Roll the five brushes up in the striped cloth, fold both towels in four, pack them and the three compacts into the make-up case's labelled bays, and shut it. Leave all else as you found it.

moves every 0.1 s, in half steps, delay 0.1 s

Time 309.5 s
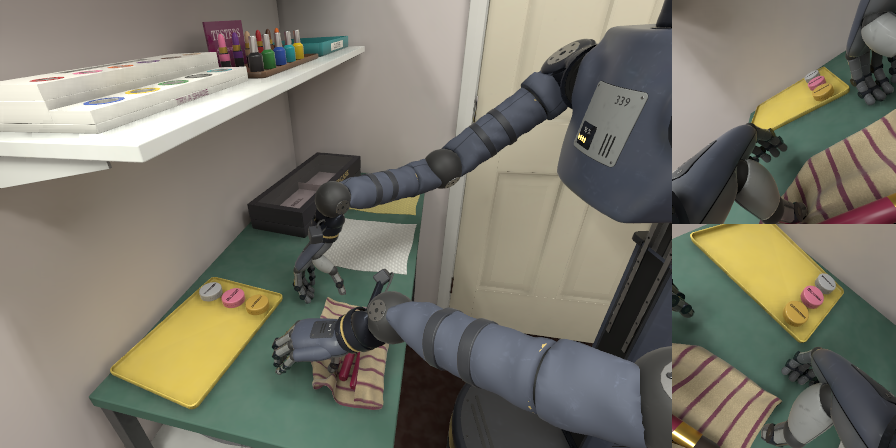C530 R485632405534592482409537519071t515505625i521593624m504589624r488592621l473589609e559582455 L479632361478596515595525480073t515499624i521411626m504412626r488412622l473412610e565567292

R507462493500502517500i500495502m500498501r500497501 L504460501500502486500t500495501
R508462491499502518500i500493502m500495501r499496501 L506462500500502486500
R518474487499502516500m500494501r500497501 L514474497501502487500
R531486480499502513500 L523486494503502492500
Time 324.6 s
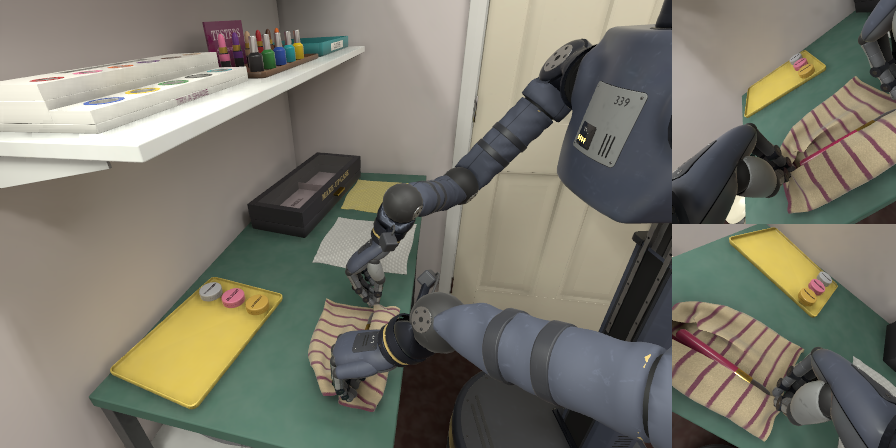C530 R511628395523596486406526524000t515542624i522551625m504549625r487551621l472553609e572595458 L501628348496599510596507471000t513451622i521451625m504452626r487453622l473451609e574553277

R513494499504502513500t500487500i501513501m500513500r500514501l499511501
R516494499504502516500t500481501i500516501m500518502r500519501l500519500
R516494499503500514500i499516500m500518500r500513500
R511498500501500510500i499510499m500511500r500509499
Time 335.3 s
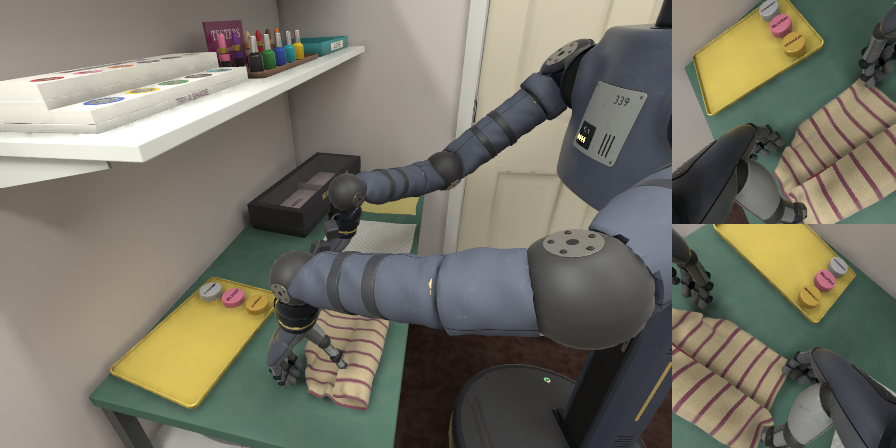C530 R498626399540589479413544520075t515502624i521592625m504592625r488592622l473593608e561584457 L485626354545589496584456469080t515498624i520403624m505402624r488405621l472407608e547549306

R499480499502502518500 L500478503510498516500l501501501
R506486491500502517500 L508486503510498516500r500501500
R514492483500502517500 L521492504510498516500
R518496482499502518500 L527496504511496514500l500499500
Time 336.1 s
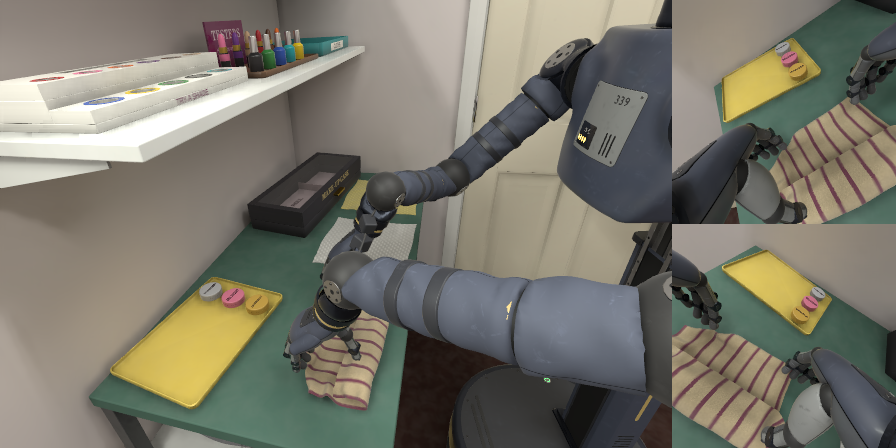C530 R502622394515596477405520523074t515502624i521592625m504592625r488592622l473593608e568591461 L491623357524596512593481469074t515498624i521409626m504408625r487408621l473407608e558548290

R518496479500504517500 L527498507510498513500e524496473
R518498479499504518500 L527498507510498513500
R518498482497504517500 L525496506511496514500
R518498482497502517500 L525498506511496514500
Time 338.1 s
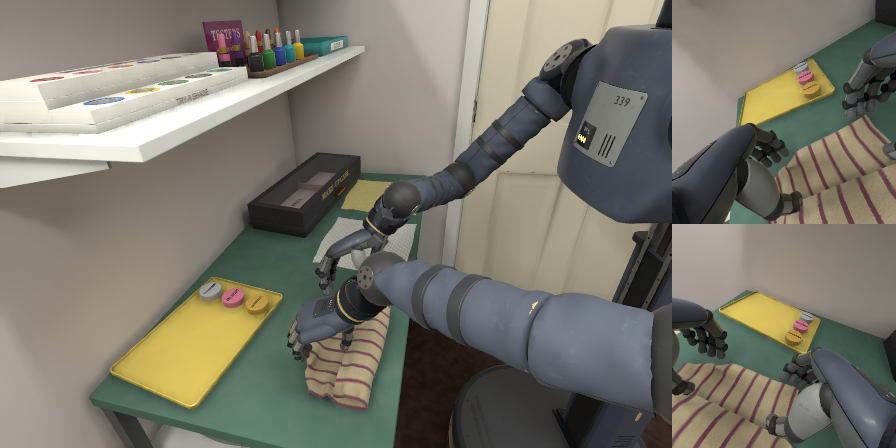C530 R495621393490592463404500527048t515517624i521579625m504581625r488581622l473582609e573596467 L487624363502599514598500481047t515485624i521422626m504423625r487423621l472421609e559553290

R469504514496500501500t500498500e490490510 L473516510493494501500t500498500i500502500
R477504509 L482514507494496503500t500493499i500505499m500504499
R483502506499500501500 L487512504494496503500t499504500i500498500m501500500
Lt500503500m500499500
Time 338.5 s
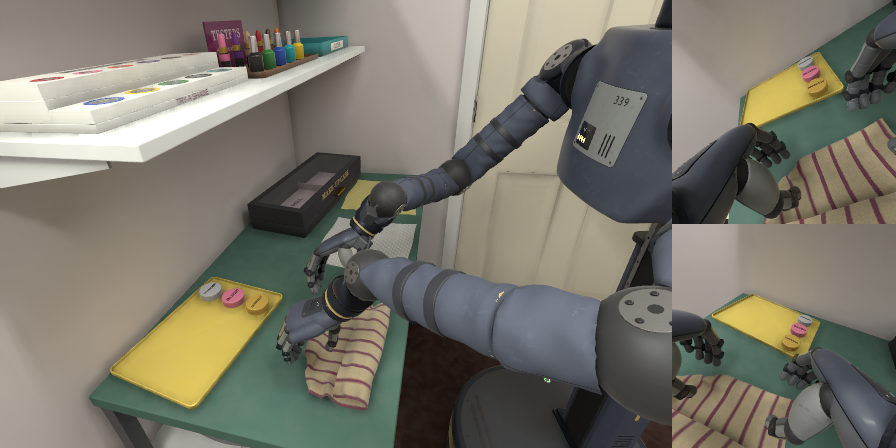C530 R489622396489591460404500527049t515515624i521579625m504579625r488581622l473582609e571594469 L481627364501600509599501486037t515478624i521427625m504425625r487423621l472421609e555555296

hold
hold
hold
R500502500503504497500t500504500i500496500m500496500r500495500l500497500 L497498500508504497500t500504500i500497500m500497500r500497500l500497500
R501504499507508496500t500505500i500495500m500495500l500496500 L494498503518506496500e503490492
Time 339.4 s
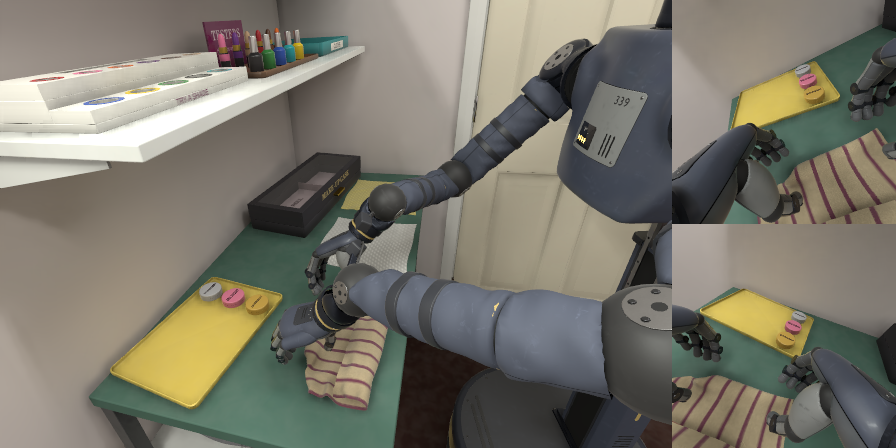C530 R489623396489594468406501535039t515520624i521574625m504574625r488575622l472577609e570593464 L480627365506597525598499480050t515486624i521421625m504421625r487420621l472418609e555554295

R503510497513518493500t500501500i500499500m500499500l500498500 L490496501524508496500
R503508497513520493500t500508499i500495499m500496499 L493498501520506497500
R501510499513522493500t500498500i500501500m500499500 L496498501517504497500
R503510497511522491500t500499500i500501500m500499500e480480469 L497500500511504497500
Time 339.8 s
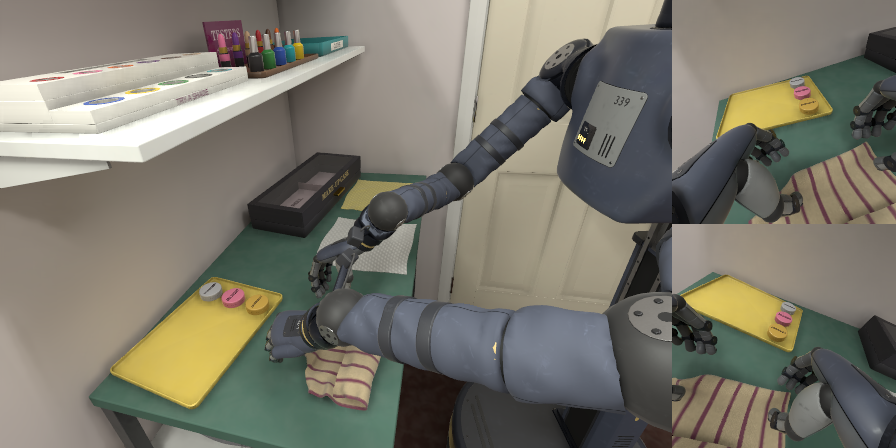C530 R489626396490597480413501549030t515525624i521570625m504571625r488572622l472574609e567591454 L478626366512589543597500474050t515486624i521421625m504421625r487420621l472418609e557557294

R503508497510524493500e474472475 L499500501507502499500
R501506499510524493500e474470475 L497500503507502499500
R501508499507526493500e477470472 L499500501
R501508499506526491500e479470468 L500500500504502499500
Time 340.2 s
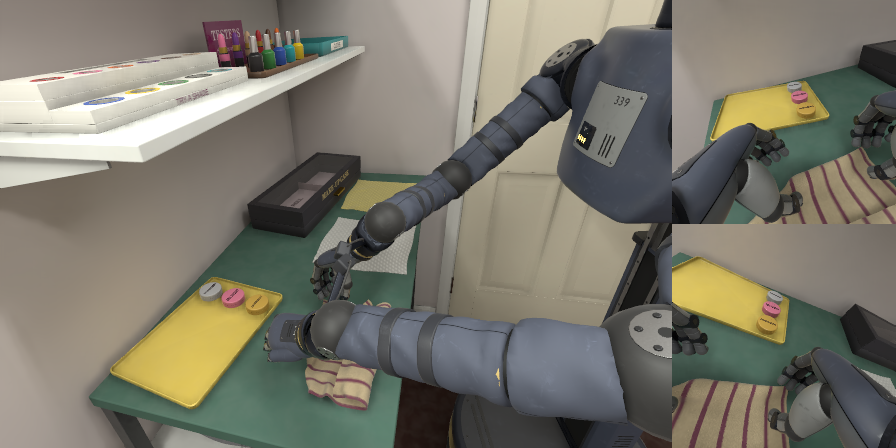C530 R490627396492599487422502562033t515523624i521571625m504571625r488572622l472574609e563587450 L477626367514587548596500472050t515486624i521421625m504421625r487420621l472418609e557559295

R501510499507528490500e480466463 L500498500504502499500
R501512499508526491500e481466462
R501514499507524493500e484468465 L499500501503500500500
R500516500504520493500e487472468
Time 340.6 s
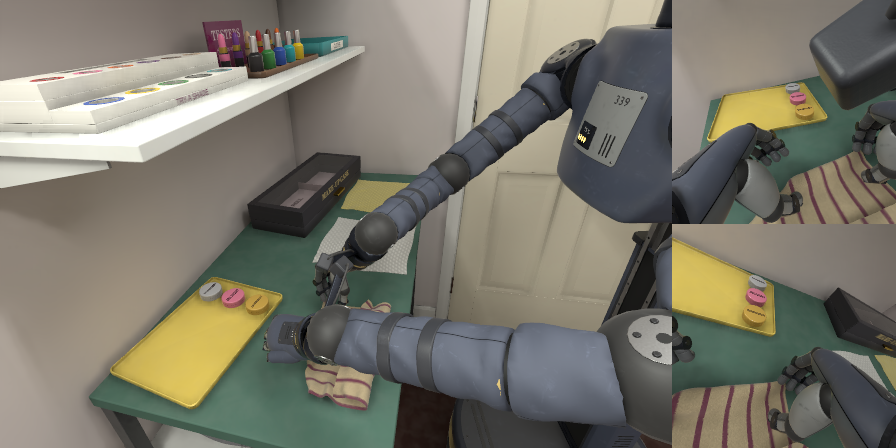C530 R490630396496600494436503577033t515523624i521571625m504571625r488572622l472574609e559580443 L477626367515585550596500471050t515486624i521421625m504421625r487420621l472418609e558560295

R500520500503516494500e493478470 L500500500
R500522500504510496500e497484475
R500516500
R499504499500502500500
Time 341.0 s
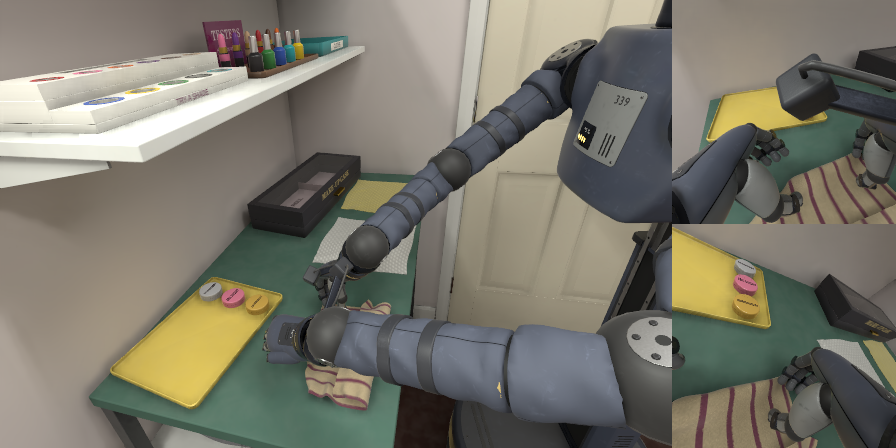C530 R490634396500600497446502584033t515523624i521571625m504571625r488572622l472574609e557575437 L477626367515585551596501471050t515486624i521421625m504421625r487420621l472418609e558561295

hold
hold
hold
hold
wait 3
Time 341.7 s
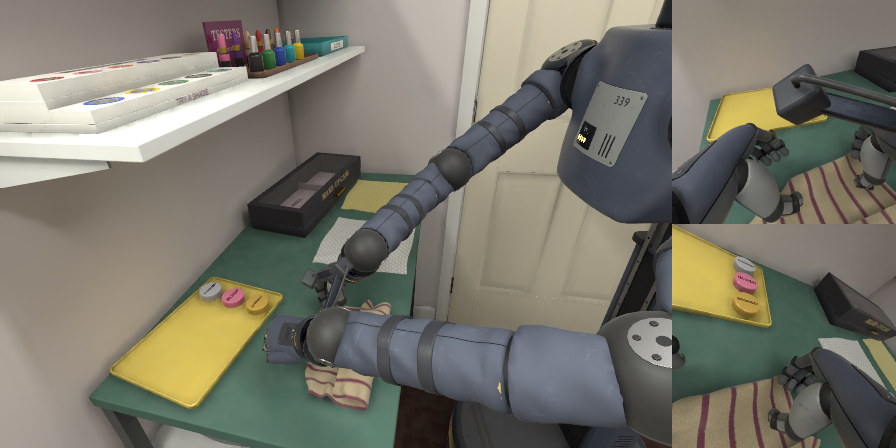C530 R490635396500600497447502585033t515523624i521571625m504571625r488572622l472574609e557575436 L477626367515585551596501471050t515486624i521421625m504421625r487420621l472418609e558561295

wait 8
R501504501503500500500
R501506501
R500506500504500501500e497490494
R500504500504500501500e494488494
R500502500503500500500
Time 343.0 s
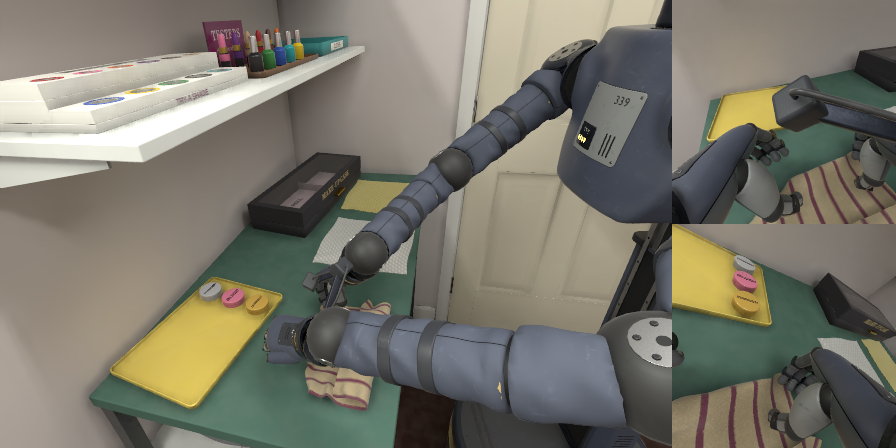C530 R490636396500600500447500585033t515523624i521571625m504571625r488572622l472574609e557574434 L477626367515585551596501471050t515486624i521421625m504421625r487420621l472418609e558561295

Rm500501500
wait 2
Rt500499501
R500504500
R500506500i500500501
hold
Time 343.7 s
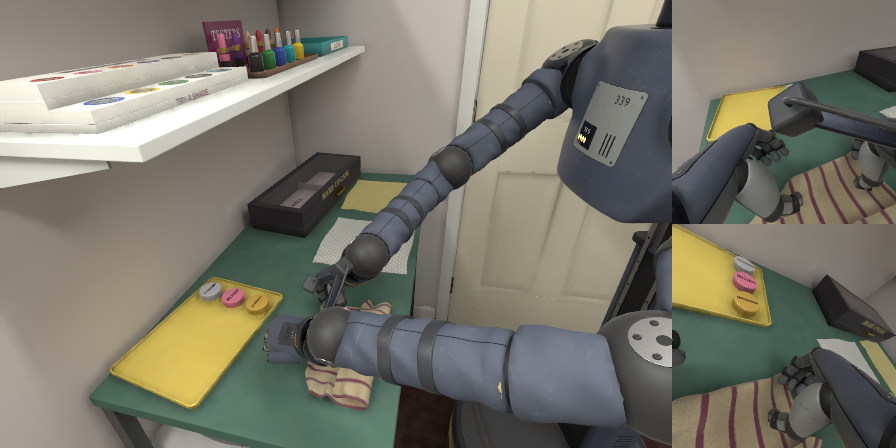C530 R490636396500600500447499585033t515523624i521571625m504571625r488572622l472574609e557573434 L477626367515585551596501471050t515486624i521421625m504421625r487420621l472418609e558561295

Rt500498500
hold
R501506501t500498500i500500499
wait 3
Rt500503500i500497500m500496500r500495500l500496500
R501506499t500504500r500494500l500495500
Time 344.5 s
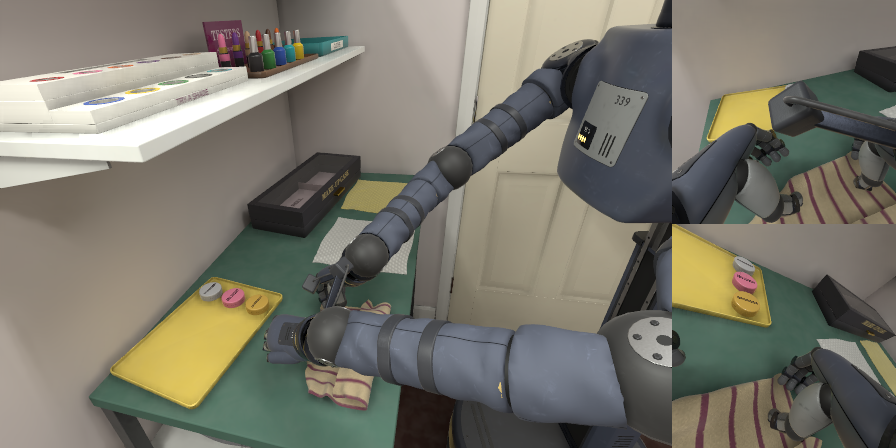C530 R490636396500600500447499585033t515523624i521571625m504571625r488572622l472574609e557573434 L477626367515585551596501471050t515486624i521421625m504421625r487420621l472418609e558561295

R504506496m500495500r500494500l500495500
R504506496t500504500i500497500m500495500r500494499l500495500
R504506496t500504500i500497500r500494500l500495500
R504506496m500495500r500494500l500495500
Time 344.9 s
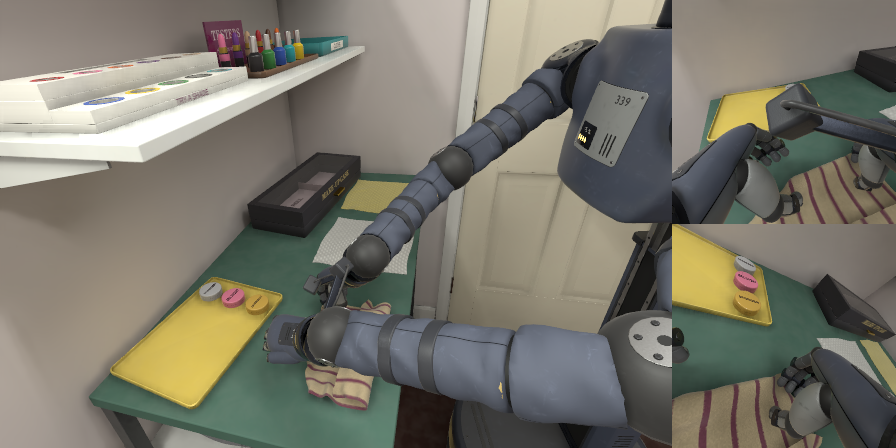C530 R491636395500600500447500585025t515527624i521568625m504567625r488565622l472568609e557573434 L477626367515585551596501471050t515486624i521421625m504421625r487420621l472418609e558561295

R504506496t500503500i500497500m500495500r500495500l500494500
R504506496t500503500i500497500m500495500r500494500l500494500
R506506494i500497501m500495500r500494500l500494500
R507506493t500503501i500497501m500499500r500495500l500494500
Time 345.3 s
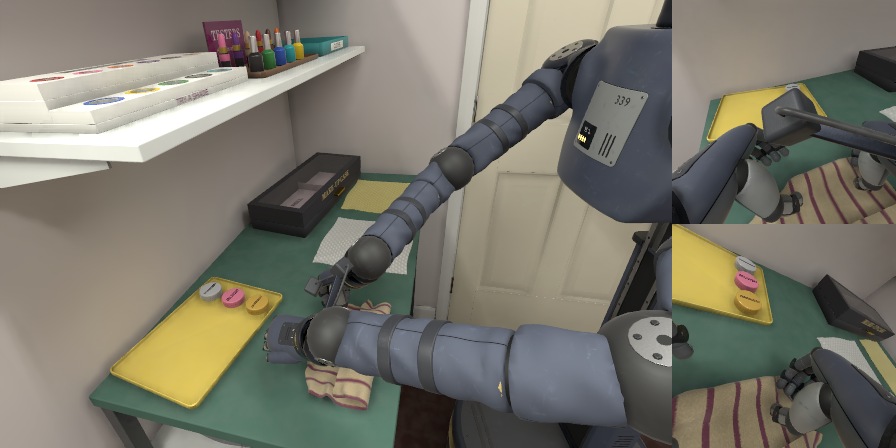C530 R491636394499600501447499585018t515530624i521564625m504563626r488558622l472561609e557573433 L477626367515585551596501471050t515486624i521421625m504421625r487420621l472418609e558561295

R506508491t500504500i500496500r500494500l501494500
R506508491t500504500i500494499r500494500l501494500
R507508493t500505500i500494499r500494500l500494500
Rt500505500i500497499l500495500
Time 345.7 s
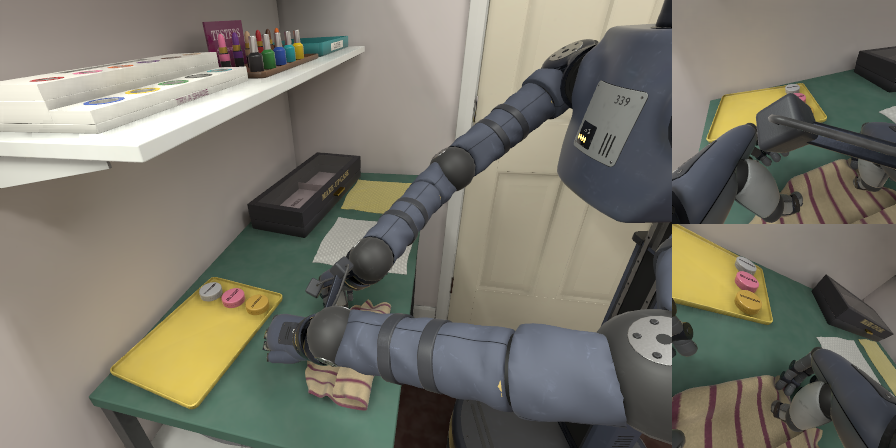C530 R492635394499600501447499585014t515534624i521563626m504563626r488551622l472554610e557573432 L477625367515585551596501471050t515486624i521421625m504421625r487420621l472418609e558561296

Rt500504500
R501508499t500505500
Rt500505500
Rt500506500
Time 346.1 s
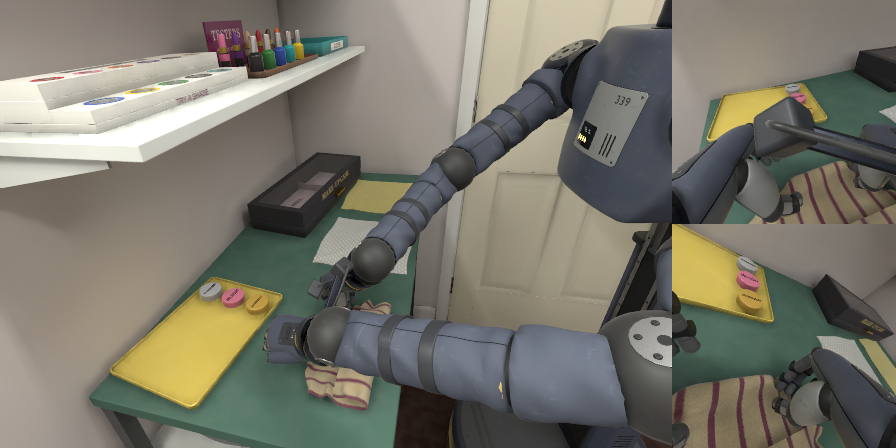C530 R492635393499600501447499585007t515539625i521560625m504564626r488547622l472549610e558573432 L477625367515585551596501471050t515486624i521421625m504421625r487420621l472418609e558561295

Rt500506499
Rt500506499
Rt501512496i500495499m500496499r500508500l500508500
Rt503522490i500489496m500493497
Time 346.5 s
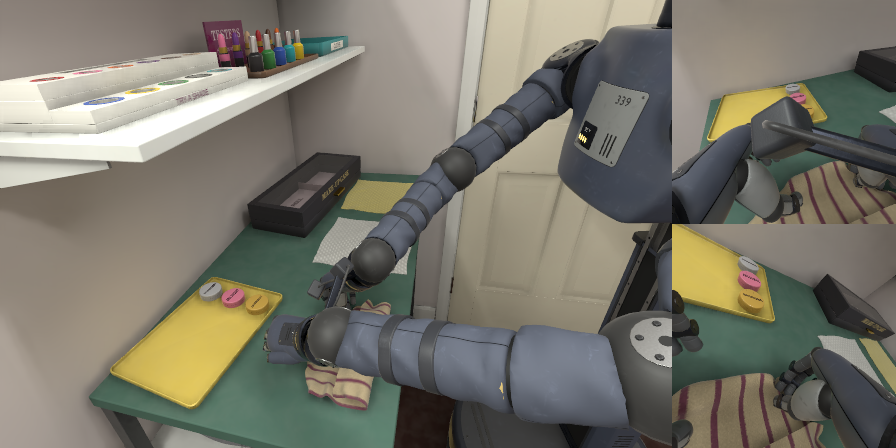C530 R492635392500600500446500584004t515542625i521560625m504562626r488548622l472549610e558573432 L477625367515585551596501471050t515486624i521421625m504421625r487420621l472418609e558561295

Rt504531483i499484494m501491496
Rr500502500
Rt504529485
Rt505526486
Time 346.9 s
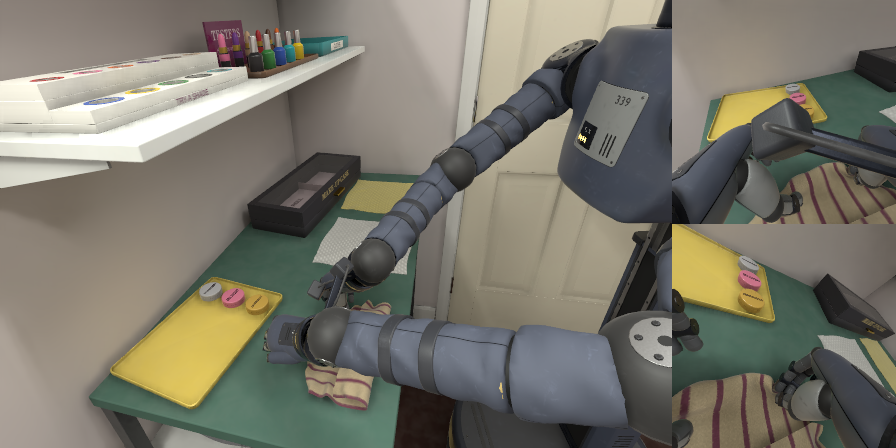C530 R492636392499600500447499585000t513548623i521559625m504559624r488555622l472557610e558573432 L477626367515585551596501471050t515486624i521421625m504421625r487420621l472418609e558561295

R500504506500498500500
R501500504499496504500
R504494504496492510500e493510541
R506488503493488516500e488508558
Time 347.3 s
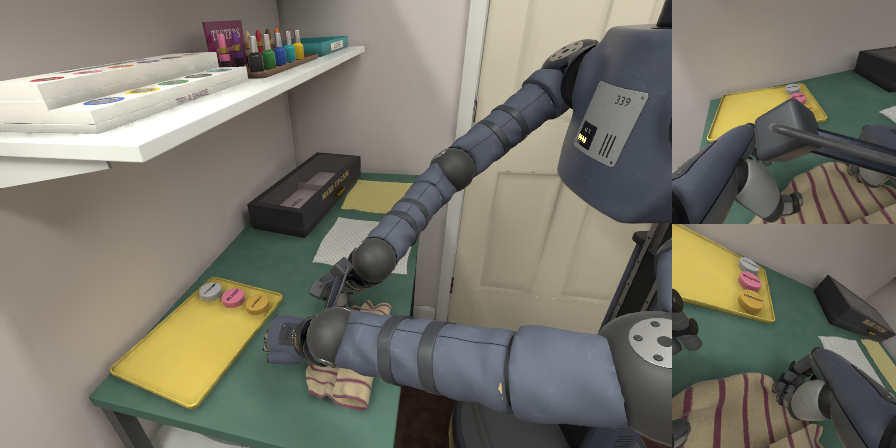C530 R492636393498600500445499584000t513548623i521559625m505559624r488555622l472557610e558574433 L477626367515585551596501471050t515486624i521421625m504421625r487420621l472418609e558561295

R508484503492484520500e486502565
R510484501490484518500e489500562
R510486501489482517500e493502558
R508488500487482516500
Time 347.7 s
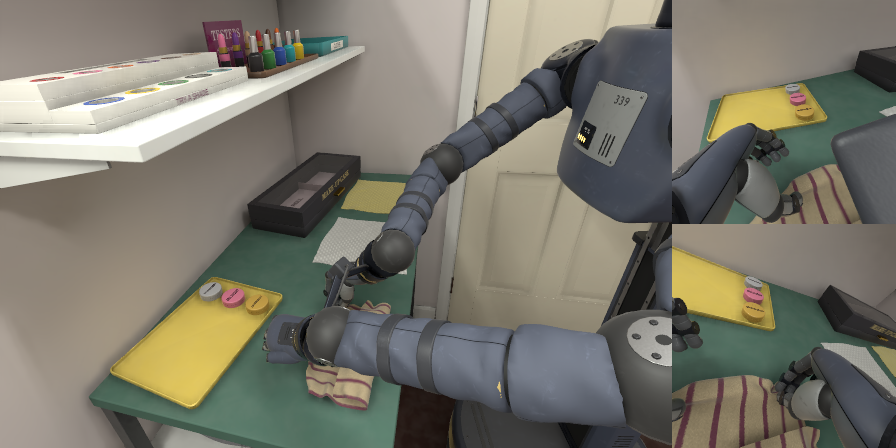C530 R493633393485599493437496578000t513549622i521559625m505559624r488555622l472557610e555575446 L477625367515585551596501471050t515486624i521421625m504421625r487420621l472418609e558561295

R510490501489482514500
R510490501489480514500e510518549
R511490500487480516500
R511492500486480514500
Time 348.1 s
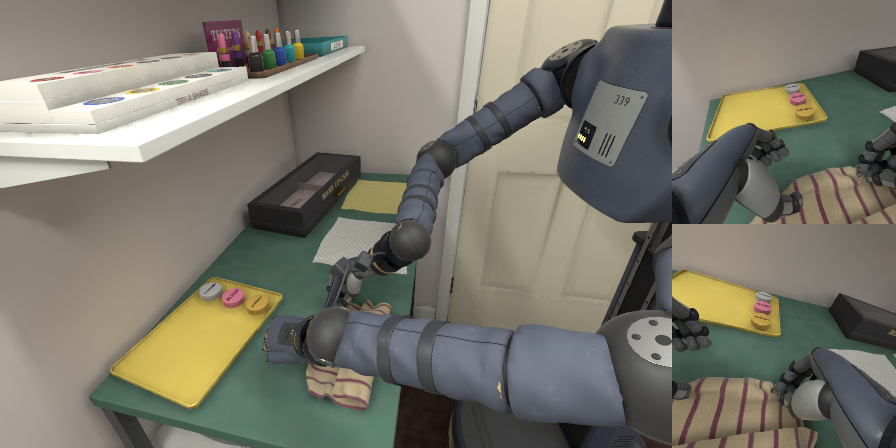C530 R495630392476596483427494569000t513549622i521559625m505559624r488555622l472557610e556578458 L477626367515585551596501471050t515486624i521421625m504421625r487420621l472418609e558561296

R511494500487480513500
R511496500489482511500
R511498500490486510500
R508498500493488507500
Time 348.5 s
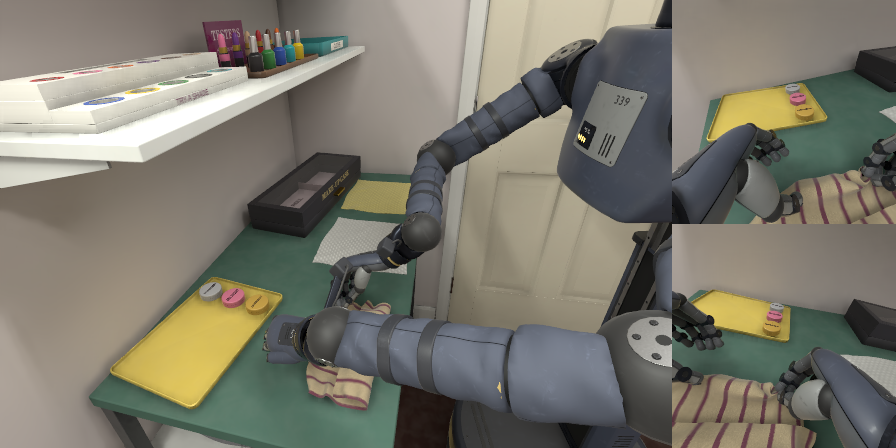C530 R497628392470591470419493558000t513550622i521559625m505559624r488555622l472557610e558580467 L477626367515585551596501471050t515486624i521421625m504421625r487420621l472418609e558561295

R506498500494492503500
R503500500496496501500
hold
hold
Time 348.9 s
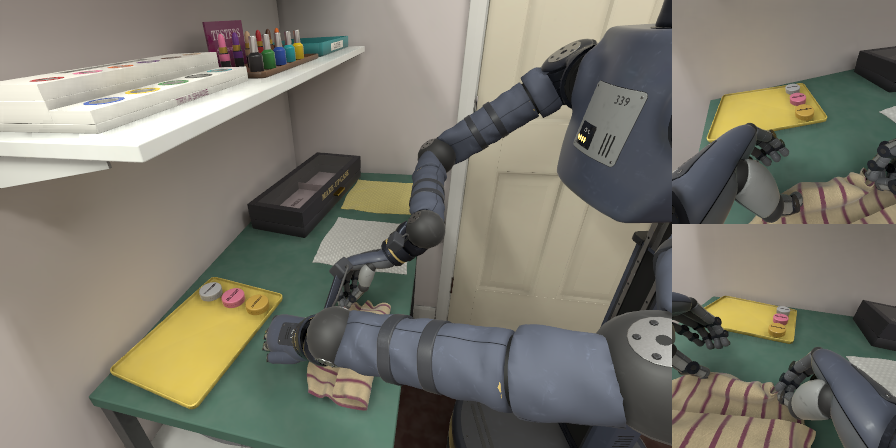C530 R499628391469588464416492553000t513550622i521559625m505559624r488555622l472557610e560580472 L477626367515585551596501471050t515486624i521421625m504421625r487420621l472418609e558561295

hold
L501500504494502500500t500498500r500503500l500503500
L501498507490502499500t500493500i500503500m500501500
L501498510486504497500t500497500m500503500l500502500
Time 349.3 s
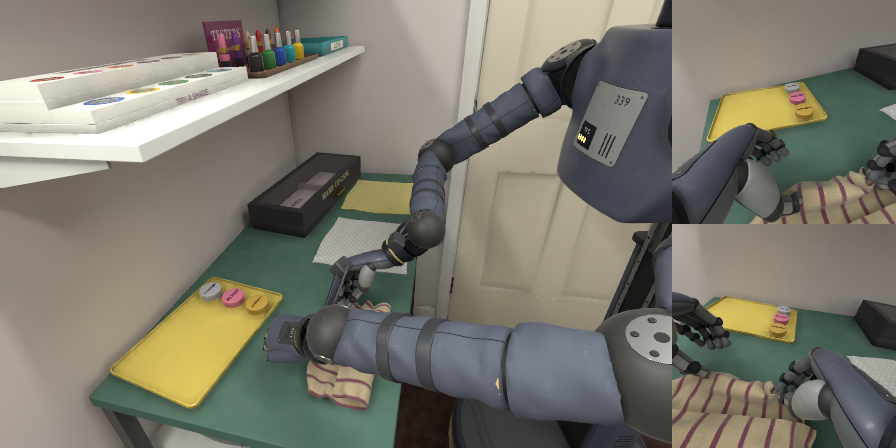C530 R499628391469588464416492553000t513550622i521559625m505559624r488555622l472557610e560581472 L477626367515586549596500470049t515485624i521421625m504421625r487421621l472420609e558560296

L501500510483504497500t500494500i500503500m500502500
L503500511482504496500t500501500i500501500m500502500
L504500510482504496500
L504500510482504496500
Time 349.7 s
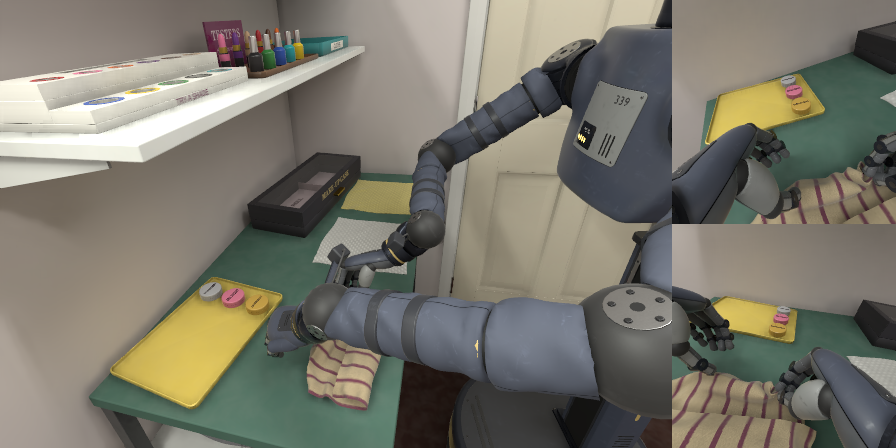C530 R499628391469588464416492553000t513550622i521559625m505559624r488555622l472557610e560580472 L478626369519591537595494468042t515481624i521424625m504423625r487423621l472421609e554556298

L504502510482504496500
L501502510483504494500
L503502508483504492500
L503502508483504492500e482482524
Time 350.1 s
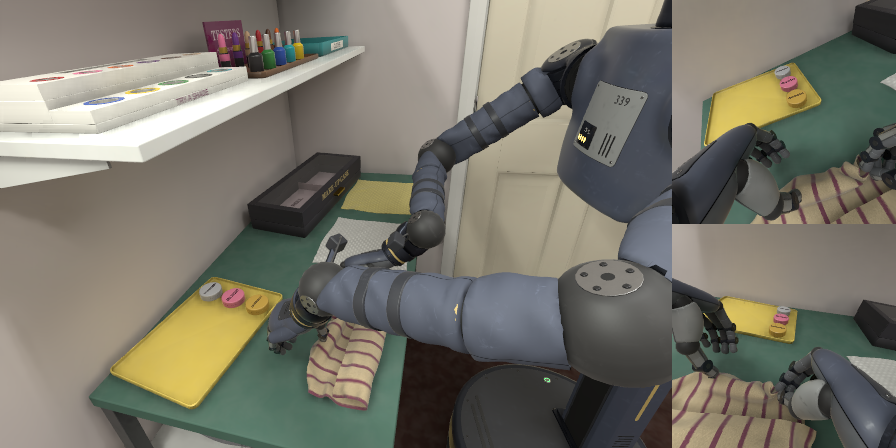C530 R499628391469588464416492553000t513550622i521559625m505559624r488555622l472557610e560580472 L479626370524594523593484467044t515482624i521424625m504424625r487423621l472421609e549552303

L501504507482502493500e479480527
L503504506483502492500
L503504506483504492500
L503506506484504493500
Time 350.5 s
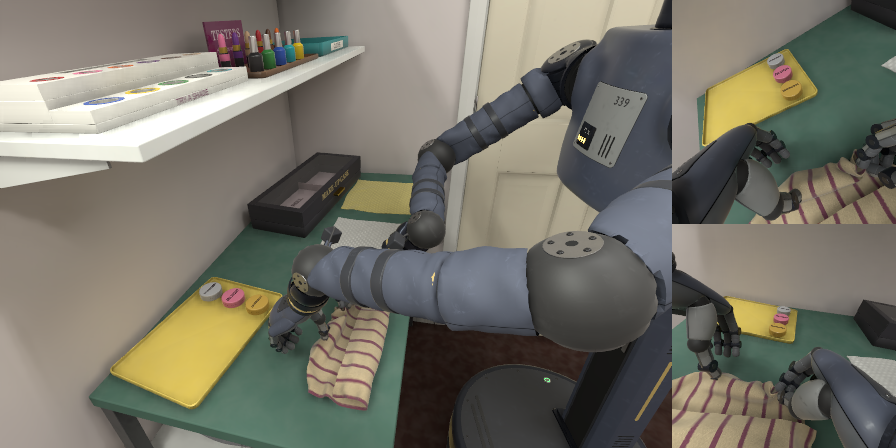C530 R499628391469588464416492553000t513550622i521559625m505559624r488555622l472557610e560581472 L479627371529595512591476468044t515482624i521424625m504424625r487423621l472421609e546550307

L503506506486502492500
L503508503484502490500
L504510504484502490500
L507516504484502490500
